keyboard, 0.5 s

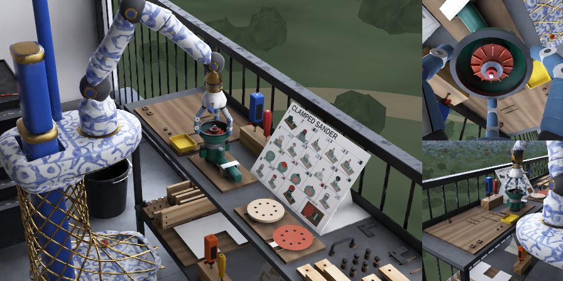R 12 1142 2066, 1 100 -1, -80 1 60, 116, tips 0 -67 147, 56 32 147, -57 33 146. Base. Camera 1298, 0 50 86, 100 0 0

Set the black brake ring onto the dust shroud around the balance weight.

> z15 thumb 0 -9 0 index 10 6 0 middle -9 5 0
